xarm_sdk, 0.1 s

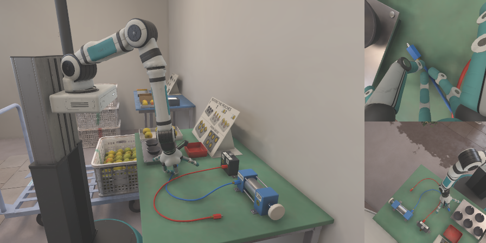R 480 -69 837, 13 40 -91, -26 -87 -42, 12, tips 0 -15 147, 113 -37 129, 9 11 146, -9 9 146, -113 -37 129. Base. Camera 473 -1021 1401, 5 95 -31, 100 -5 0
arm.set_servo_cartesian([480.4, -69.3, 837.3, -154.9, -0.4, -16.9])
arm.set_gripper_position(63)
arm.move_thumb(0.0, -14.7, 146.7)
arm.move_index(112.5, -36.7, 128.9)
arm.move_middle(8.8, 10.7, 146.3)
arm.move_ring(-9.0, 9.4, 145.8)
arm.move_little(-112.9, -36.9, 129.1)
base.move(0.0, 0.0, 0.0)

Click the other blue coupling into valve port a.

arm.set_servo_cartesian([479.1, -83.7, 836.5, -155.0, -0.4, -17.0])
arm.set_gripper_position(99)
arm.move_thumb(0.0, -15.6, 146.7)
arm.move_index(112.5, -36.6, 129.0)
arm.move_middle(10.6, 16.1, 148.3)
arm.move_ring(-9.8, 15.5, 147.8)
arm.move_little(-113.2, -36.8, 129.3)
base.move(0.0, -0.1, 0.0)
